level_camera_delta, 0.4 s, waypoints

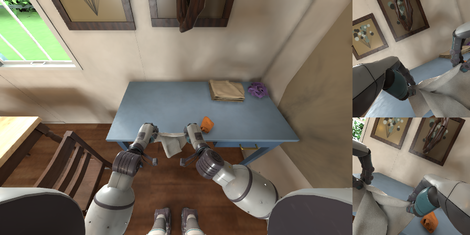R 62 591 346, -21 84 50, 0 -51 86, 0, tips 22 46 154, 30 66 155, 6 66 154. L -121 591 348, 21 84 50, 0 51 -86, 2, tips 21 -45 154, 30 -68 155, 6 -67 155. Base. Head 0 52. Camera 1543, 0 79 62, 100 0 0

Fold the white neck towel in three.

R496519465481500499499t502521493i499486494m500496498 L505519465481500500498t502480493i499513495m500505497 B500500500 E501500
